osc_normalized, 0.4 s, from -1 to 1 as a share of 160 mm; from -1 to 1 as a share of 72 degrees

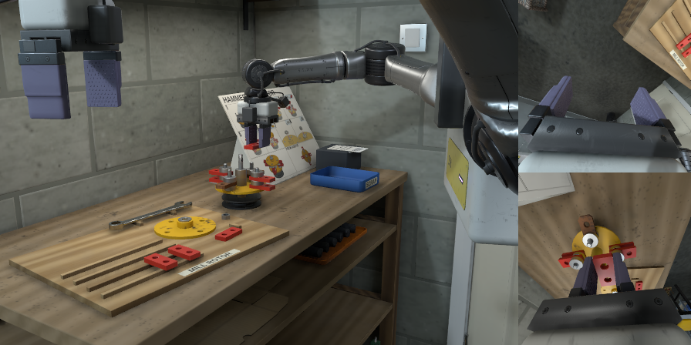R 509 -475 163, 0 0 -100, -93 36 0, 28. L 515 347 351, 0 0 -100, 0 -100 0, 94. Base. Camera 214 846 404, 21 -95 -23, -98 -21 -1

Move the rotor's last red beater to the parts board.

[-0.130, 0.506, -0.110, 0.000, 0.000, 0.000, 0.98, 0.000, 0.000, 0.000, 0.000, 0.000, 0.000, -1.00, 0.000, 0.000, 0.000]
